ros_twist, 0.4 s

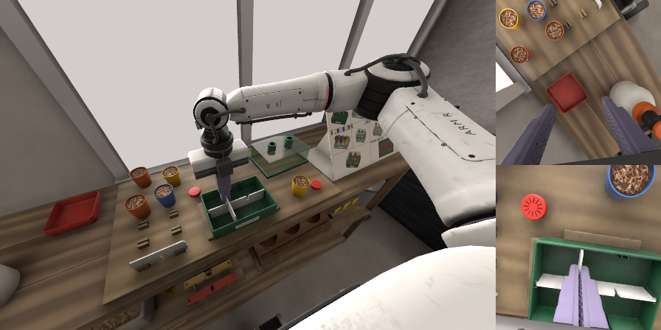R 448 -90 861, 0 0 -100, 4 -100 0, 2. L 537 298 1118, 0 0 -100, -91 41 0, 70. Base. Camera 147 -33 1245, 69 -29 -66, -39 -92 0

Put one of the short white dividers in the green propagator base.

right_twist: {linear: {x: 0.000, y: 0.000, z: -0.025}, angular: {x: 0.00, y: 0.00, z: 0.00}}
right_gripper: {position: 0.022}
left_twist: {linear: {x: 0.000, y: 0.000, z: 0.000}, angular: {x: 0.00, y: 0.00, z: 0.00}}
left_gripper: {position: 0.070}
cmd_vel: {linear: {x: 0.000, y: 0.000}, angular: {z: 0.000}}
